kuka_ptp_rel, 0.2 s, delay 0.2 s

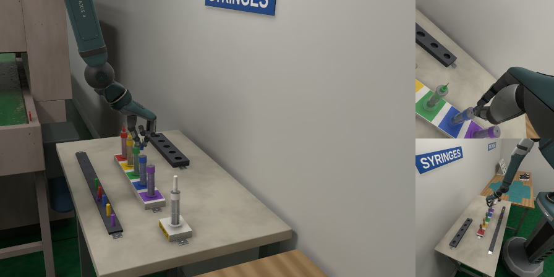R joints 21 39 129 -24 0, 504 -150 154, 0 0 -100, 94 -35 -1, 0, tips 15 39 124, 17 55 126, 7 43 69. Torso joints 799. Base. Camera -145 -1120 597, 64 69 -34, 74 -67 3

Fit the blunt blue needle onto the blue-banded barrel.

PTP_REL {A1 -0.01, A2 0.13, A3 0.22, A4 -0.68, A5 0.10}
